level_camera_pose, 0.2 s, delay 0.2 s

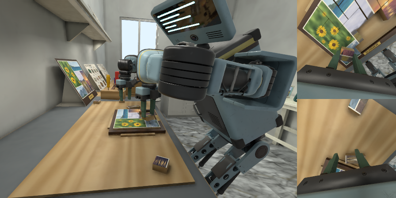R -139 218 842, 0 100 -1, 69 1 72, 51. L 6 214 573, 0 100 -1, 75 1 66, 38. Base. Camera 291, 1 25 97, 100 -4 0
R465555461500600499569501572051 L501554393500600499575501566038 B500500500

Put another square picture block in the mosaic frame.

R456557484500600499597500523051 L497555419499600500597501525031
